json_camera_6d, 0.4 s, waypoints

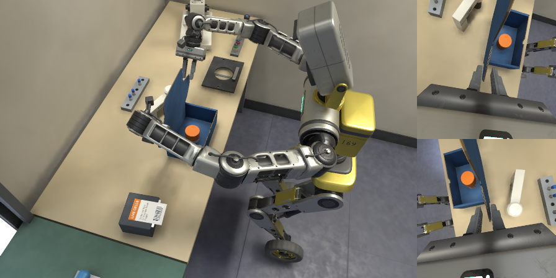R -83 -256 1309, -16 89 42, -96 -24 14, 20. L -171 -19 1130, 12 12 99, 96 24 -14, 20. Base. Camera 1112, 3 -59 -81
{"right": {"position": [-0.083, -0.256, 1.309], "rotation": [-0.229, 0.375, -0.898, -0.959, -0.243, 0.143], "gripper": 0.020}, "left": {"position": [-0.171, -0.019, 1.130], "rotation": [0.258, -0.962, 0.091, 0.959, 0.244, -0.144], "gripper": 0.020}, "base": [0.000, 0.000, 0.000]}

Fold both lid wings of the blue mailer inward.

{"right": {"position": [-0.086, -0.241, 1.316], "rotation": [-0.227, 0.374, -0.899, -0.960, -0.243, 0.142], "gripper": 0.020}, "left": {"position": [-0.169, -0.017, 1.149], "rotation": [0.255, -0.963, 0.091, 0.960, 0.241, -0.142], "gripper": 0.020}, "base": [0.000, 0.000, 0.000]}
